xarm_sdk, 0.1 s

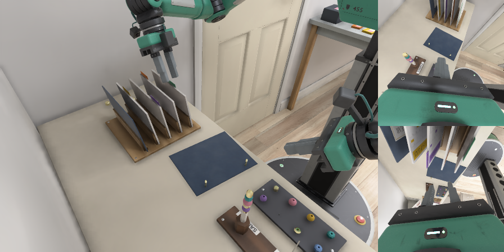R 496 -371 240, 2 46 -89, -94 -29 -17, 35. L 460 10 221, 14 -73 -67, -98 -18 0, 0. Base. Camera 851 152 617, -46 -58 -67, -77 64 -2
right.set_servo_cartesian([495.5, -371.2, 239.8, -169.0, 25.3, -68.2])
right.set_gripper_position(269)
left.set_servo_cartesian([460.1, 9.7, 220.9, -180.0, -48.2, -79.4])
left.set_gripper_position(0)
base.move(0.0, 0.0, 0.0)

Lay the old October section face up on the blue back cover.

right.set_servo_cartesian([498.0, -400.8, 240.6, -174.7, 30.6, -77.4])
left.set_servo_cartesian([460.1, 9.8, 220.7, -180.0, -48.2, -79.4])
left.set_gripper_position(2)
base.move(0.0, 0.1, 0.0)
